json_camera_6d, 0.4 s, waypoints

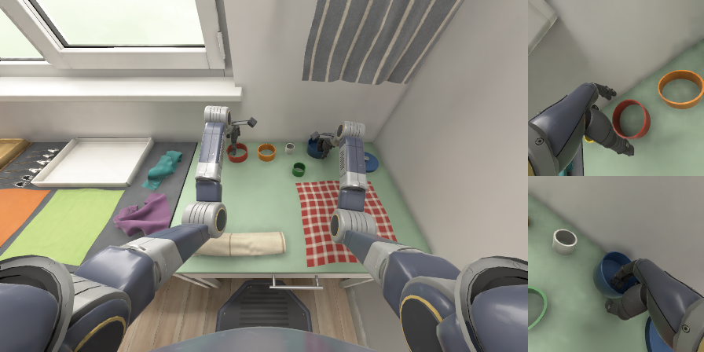R 265 -106 804, 0 60 80, 0 -80 60, 32, tips 15 23 124, 23 70 126, 6 70 125, -10 40 66, -22 39 60. L -124 -146 769, 0 59 80, 0 80 -59, 96, tips 15 12 123, 24 -106 124, 7 -107 125, -10 -40 66, -21 -39 60. Base. Head 0 53. Camera 1419, 0 -60 -80
{"right": {"position": [0.265, -0.106, 0.804], "rotation": [-1.000, 0.000, 0.002, 0.002, -0.797, 0.604], "gripper": 0.032, "thumb": [0.015, 0.023, 0.124], "index": [0.023, 0.070, 0.126], "middle": [0.006, 0.070, 0.125], "ring": [-0.010, 0.040, 0.066], "little": [-0.022, 0.039, 0.060]}, "left": {"position": [-0.124, -0.146, 0.769], "rotation": [1.000, -0.002, -0.003, 0.000, 0.805, -0.593], "gripper": 0.096, "thumb": [0.015, 0.012, 0.123], "index": [0.024, -0.106, 0.124], "middle": [0.007, -0.107, 0.125], "ring": [-0.010, -0.040, 0.066], "little": [-0.021, -0.039, 0.060]}, "base": [0.000, 0.000, 0.000], "head": [0.002, 0.919]}

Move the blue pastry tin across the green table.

{"right": {"position": [0.266, -0.102, 0.810], "rotation": [-1.000, 0.000, 0.002, 0.002, -0.797, 0.604], "gripper": 0.032, "thumb": [0.016, 0.022, 0.125], "index": [0.023, 0.070, 0.126], "middle": [0.006, 0.070, 0.125], "ring": [-0.010, 0.040, 0.066], "little": [-0.021, 0.039, 0.059]}, "left": {"position": [-0.126, -0.144, 0.792], "rotation": [1.000, -0.001, -0.003, -0.001, 0.796, -0.606], "gripper": 0.096, "thumb": [0.015, 0.012, 0.123], "index": [0.024, -0.107, 0.124], "middle": [0.006, -0.107, 0.125], "ring": [-0.010, -0.040, 0.066], "little": [-0.021, -0.039, 0.060]}, "base": [0.000, 0.000, 0.000], "head": [0.003, 0.918]}
